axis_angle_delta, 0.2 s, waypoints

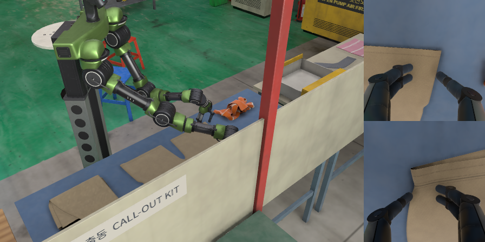R 769 -269 39, -6 0 -100, -84 -54 5, 45, tips 0 -32 146, 12 30 147, -12 30 147. L 596 83 47, 0 1 -100, 78 63 0, 46, tips 0 32 145, 12 -31 147, -12 -31 147. Base. Camera 606 -1665 1367, -7 80 -60, 100 6 -4

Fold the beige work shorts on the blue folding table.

right position: -0.6 -0.6 -0.9; rotation: 0.06 -0.65 -0.76 4.2; gripper: 4.6; thumb: 0.0 0.0 0.0; index: 0.0 0.0 0.0; middle: 0.0 0.0 0.0
left position: 0.2 0.1 -2.0; rotation: 0.35 -0.24 0.91 0.3; gripper: 4.6; thumb: 0.0 0.1 0.0; index: 0.0 0.0 0.0; middle: 0.0 0.0 0.0
base: 0.0 0.0 0.0
